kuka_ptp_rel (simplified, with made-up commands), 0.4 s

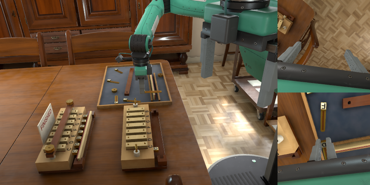R joints 99 45 -111 110 -89 74 75, 542 -207 70, 1 0 -100, -18 -98 0, 13. L joints 125 66 -93 104 112 -114 61, 484 400 388, 0 0 -100, -33 94 0, 110. Torso joints 540. Base. Camera 685 733 576, -12 -87 -48, -98 17 -6

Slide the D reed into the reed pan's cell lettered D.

R: PTP_REL {A1 -0.65, A2 -3.37, A3 1.26, A4 0.57, A5 -0.01, A6 0.41, A7 -12.50}
R: GRIP(0.0)
